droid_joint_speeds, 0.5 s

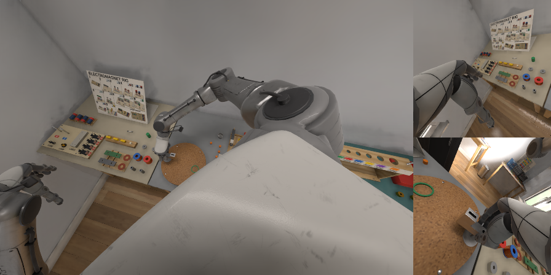R joints 51 39 -84 90 101 -45 -83, 501 -96 73, 9 7 -99, -55 83 1, 16, tips 16 34 134, 26 66 135, 7 66 135, -11 47 61. L joints 19 30 -20 144 19 -115 43, 498 235 392, 0 0 -100, -100 0 0, 104, tips 9 10 133, 25 -112 135, 6 -113 135, -11 -113 131. Torso joints 939. Base. Head -44 60. Camera 104 -46 840, 36 -35 -87, -69 -72 0

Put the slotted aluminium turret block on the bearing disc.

[-0.02, -0.03, -0.03, -0.07, 0.03, 0.04, -0.08, 0.99, 0.000, 0.000, 0.000, 0.000, 0.000, 0.000, 0.000, 0.000, 0.000, 0.000, 0.000, 0.000, 0.00, 0.00, 0.00, 0.00, 0.00, 0.00, 0.00, 0.00, 0.000, 0.000, 0.000, 0.000, 0.000, 0.000, 0.000, 0.000, 0.000, 0.000, 0.000, 0.000, -0.001, 0.000, 0.000, 0.000, 0.00, 0.00]
